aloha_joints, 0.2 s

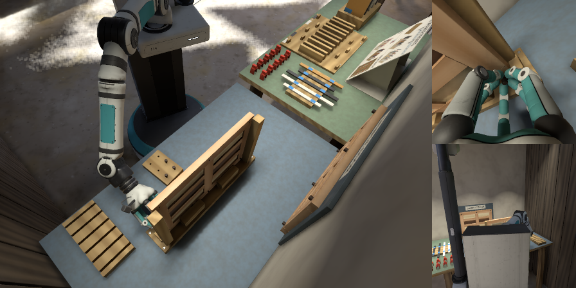R joints 33 72 65 94 46 51, 813 -273 56, 82 33 -48, -44 -18 -88, 14, tips 0 -15 145, 15 -5 147, 10 11 146, -9 12 146, -16 -4 147. Torso joints 649. Base. Camera 1084 -243 934, -46 27 -85, 44 90 5
[0.576, 1.262, 1.130, 1.634, 0.808, 0.882, 0.09, 0.000, -0.015, 0.145, 0.015, -0.005, 0.147, 0.010, 0.011, 0.146, -0.009, 0.012, 0.146, -0.016, -0.004, 0.147, 0.649, 0.000, 0.000, 0.000]

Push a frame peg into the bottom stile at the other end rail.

[0.577, 1.269, 1.127, 1.640, 0.811, 0.877, 0.15, 0.000, -0.016, 0.146, 0.015, -0.005, 0.147, 0.012, 0.018, 0.149, -0.013, 0.018, 0.148, -0.016, -0.004, 0.147, 0.649, 0.000, 0.000, 0.000]
